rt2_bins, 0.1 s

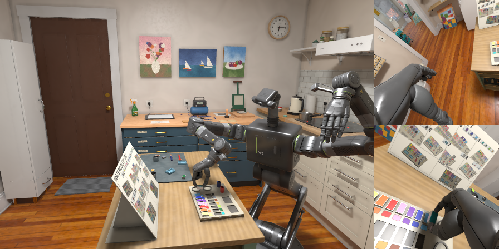R 576 -140 78, 11 3 -99, 70 -71 5, 15, tips 15 26 124, 15 66 125, 7 45 63, -10 43 56, -22 42 51. L 414 343 398, 0 0 -100, -100 0 0, 96, tips 15 12 123, 21 -106 124, 4 -106 125, -13 -107 122, -28 -104 102. Base. Camera 1378 493 632, -72 -65 -23, -67 74 0

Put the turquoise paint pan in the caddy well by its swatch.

0 135 146 128 128 127 131 255 128 128 128 128 128 128 128 128 129 128 128 128 128 128 128 128 128 128 128 128 128 0 128 128 128 128 128 128 128 128 128 128 128 128 128 128 128 128 128 128
